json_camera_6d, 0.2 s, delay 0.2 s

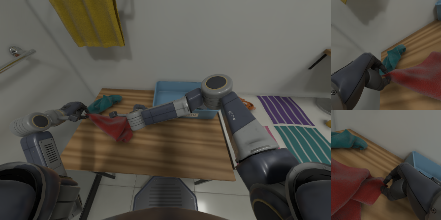R -169 42 656, -23 50 83, 1 -85 52, 0, tips 16 38 123, 17 56 124, 6 45 63, -10 43 56, -22 41 51. L -422 26 594, 3 40 91, 8 91 -40, 0, tips 14 -38 123, 16 -56 124, 6 -45 62, -10 -43 56, -22 -42 51. Base. Head 0 52. Camera 613, 0 -61 -79
{"right": {"position": [-0.169, 0.042, 0.656], "rotation": [-0.973, -0.131, -0.188, 0.015, -0.855, 0.519], "gripper": 0.000, "thumb": [0.016, 0.038, 0.123], "index": [0.017, 0.056, 0.124], "middle": [0.006, 0.045, 0.063], "ring": [-0.010, 0.043, 0.056], "little": [-0.022, 0.041, 0.051]}, "left": {"position": [-0.422, 0.026, 0.594], "rotation": [0.996, -0.086, 0.001, 0.080, 0.911, -0.404], "gripper": 0.000, "thumb": [0.014, -0.038, 0.123], "index": [0.016, -0.056, 0.124], "middle": [0.006, -0.045, 0.062], "ring": [-0.010, -0.043, 0.056], "little": [-0.022, -0.042, 0.051]}, "base": [0.000, 0.000, 0.000], "head": [0.000, 0.908]}

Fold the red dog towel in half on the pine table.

{"right": {"position": [-0.163, -0.006, 0.607], "rotation": [-0.978, -0.094, -0.184, 0.003, -0.897, 0.441], "gripper": 0.000, "thumb": [0.016, 0.046, 0.120], "index": [0.018, 0.048, 0.121], "middle": [0.006, 0.044, 0.063], "ring": [-0.010, 0.043, 0.056], "little": [-0.021, 0.041, 0.051]}, "left": {"position": [-0.440, -0.007, 0.567], "rotation": [0.992, -0.109, 0.059, 0.122, 0.936, -0.329], "gripper": 0.000, "thumb": [0.016, -0.046, 0.120], "index": [0.017, -0.048, 0.121], "middle": [0.006, -0.044, 0.063], "ring": [-0.010, -0.043, 0.055], "little": [-0.021, -0.041, 0.051]}, "base": [0.000, 0.000, 0.000], "head": [0.001, 0.908]}
